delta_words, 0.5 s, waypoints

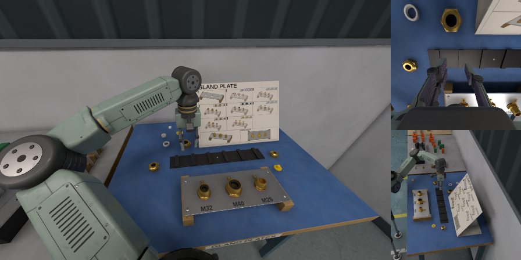R -25 348 393, 1 100 0, 99 -1 13, 39. Base. Camera 1323, 0 58 81, 100 0 0

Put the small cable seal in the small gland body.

R left 56 down 18 away 180 tipaway 0 B500500500
